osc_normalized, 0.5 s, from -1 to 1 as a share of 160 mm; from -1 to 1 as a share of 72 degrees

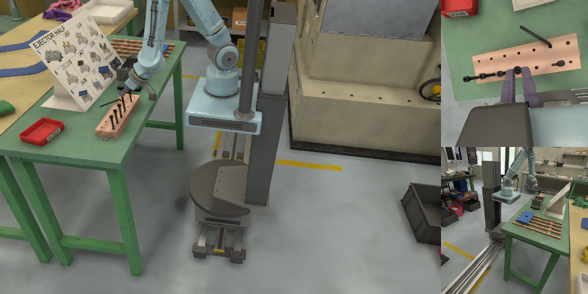R 413 265 941, 65 3 -76, 2 -100 -3, 12. Base. Camera -92 1323 1597, 8 -77 -63, -99 -14 4

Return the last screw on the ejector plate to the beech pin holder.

[0.000, 0.002, -0.083, 0.007, 0.004, 0.000, 1.00, 0.000, 0.000, 0.000]
